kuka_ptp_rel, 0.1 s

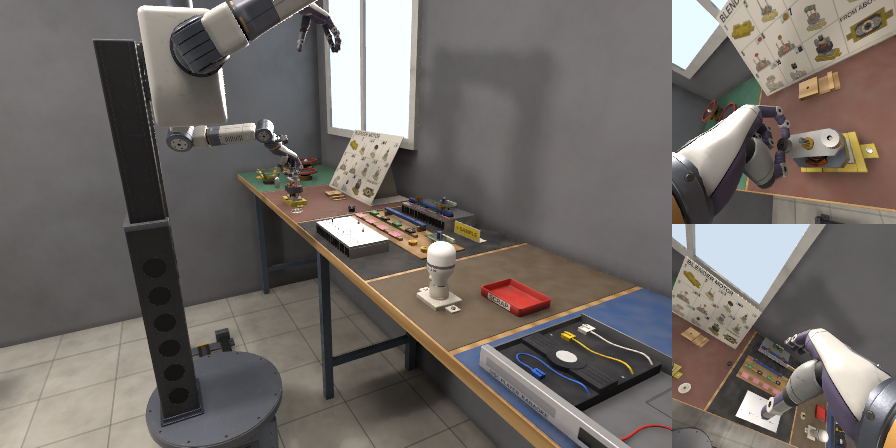R joints 117 13 -78 104 -97 102 -90, 449 47 1373, 0 0 -100, 100 0 0, 96, tips 15 -12 123, 21 106 124, 4 106 125, -13 107 122, -28 104 102. L joints -14 43 -6 118 10 -69 49, 432 375 911, 0 4 -100, -92 -38 -2, 3, tips 8 -34 107, 28 -60 108, 7 -44 69, -10 -41 63, -21 -40 56. Torso joints 846. Camera -48 -1210 1237, 38 87 -31, 91 -40 -3

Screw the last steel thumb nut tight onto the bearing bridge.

L: GRIP(5.7)
L: SET_thumb({thumb_x -1.3, thumb_y 1.9, thumb_z -0.4})
L: SET_index({index_x 1.0, index_y -1.7, index_z 0.0})
